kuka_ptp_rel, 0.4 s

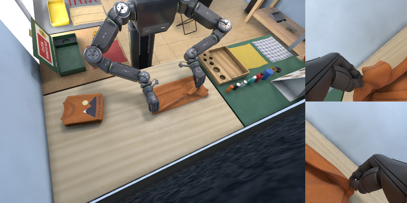R joints 61 53 -85 108 -3 -55 88, 609 -203 44, 51 0 -86, 86 1 51, 0, tips 12 34 104, 18 43 106, 3 41 106, -11 39 102, -23 39 92. L joints 78 41 -101 117 3 -75 98, 571 103 86, 51 -1 -86, -86 0 -51, 0, tips 13 -31 105, 18 -43 106, 7 -42 106, -11 -38 102, -24 -40 92. Torso joints 635. Base. Camera 907 -431 819, -40 26 -88, 41 91 8

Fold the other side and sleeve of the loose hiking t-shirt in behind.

R: PTP_REL {A1 -2.83, A2 0.19, A3 0.49, A4 0.33, A5 -6.33, A6 -0.05, A7 3.68}
L: PTP_REL {A1 -3.83, A2 0.20, A3 -2.61, A4 2.37, A5 -8.24, A6 -3.59, A7 3.17}
